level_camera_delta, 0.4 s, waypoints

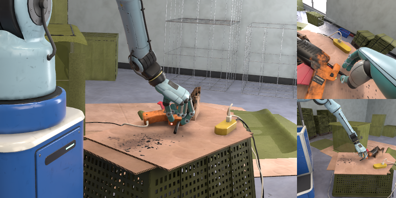R 123 449 1544, 6 97 22, 97 0 -24, 24, tips 18 35 148, 29 77 149, 7 76 149, -12 47 77, -25 47 68. Camera 869, 1 24 97, 100 -4 0

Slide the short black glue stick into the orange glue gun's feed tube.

R499469492498466490501t500499500i500500500m500501500r500501501l500500501
